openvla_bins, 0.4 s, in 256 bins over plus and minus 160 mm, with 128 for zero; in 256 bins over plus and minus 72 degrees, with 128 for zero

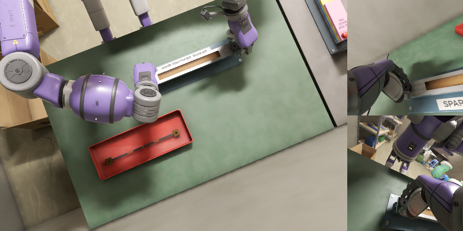R -96 -108 876, -1 10 100, -11 -99 10, 20, tips 14 28 124, 24 64 125, 6 63 125, -10 41 61. L 201 -228 889, -1 8 100, -67 -74 5, 20, tips 15 -28 124, 23 -64 125, 6 -62 124, -10 -40 61. Base. Camera 933, 1 -9 -100

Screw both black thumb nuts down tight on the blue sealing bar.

128 128 128 127 135 197 13 128 130 127 128 128 128 128 128 128 128 129 126 128 128 128 127 134 197 15 128 128 128 128 128 128 128 128 128 128 127 125 128 128 128
